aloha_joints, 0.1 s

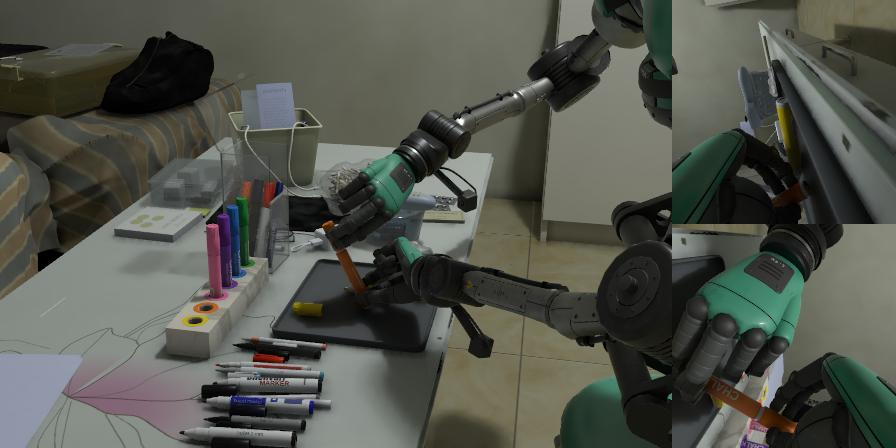R joints 51 50 -58 117 25 -23 -40, 573 -43 567, 80 9 -59, -6 100 8, 12, tips 15 33 124, 24 60 126, 6 60 125, -10 43 56, -22 41 51. L joints 43 37 -64 101 9 -4 -44, 532 -35 481, 84 -27 -46, 24 96 -11, 11, tips 14 -34 125, 23 -60 125, 6 -61 125, -10 -43 56, -22 -42 51. Torso joints 36. Base. Camera 415 1120 1016, 13 -93 -35, -99 -14 0
[0.759, 0.641, -1.122, 1.765, 0.158, -0.073, -0.775, 0.12, 0.014, -0.034, 0.125, 0.023, -0.060, 0.125, 0.006, -0.061, 0.125, -0.010, -0.043, 0.056, -0.022, -0.042, 0.051, 0.890, 0.864, -1.013, 2.043, 0.433, -0.405, -0.690, 0.12, 0.015, 0.033, 0.124, 0.024, 0.060, 0.126, 0.006, 0.060, 0.125, -0.010, 0.043, 0.056, -0.022, 0.041, 0.051, 0.036, 0.000, 0.000, 0.000]

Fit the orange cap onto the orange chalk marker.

[0.759, 0.640, -1.122, 1.763, 0.158, -0.072, -0.774, 0.00, 0.015, -0.041, 0.123, 0.022, -0.056, 0.124, 0.006, -0.058, 0.124, -0.010, -0.043, 0.056, -0.021, -0.041, 0.051, 0.960, 0.896, -1.111, 2.046, 0.270, -0.371, -0.496, 0.00, 0.017, 0.051, 0.118, 0.022, 0.051, 0.123, 0.006, 0.051, 0.122, -0.010, 0.043, 0.056, -0.021, 0.040, 0.052, 0.036, 0.000, 0.000, 0.000]
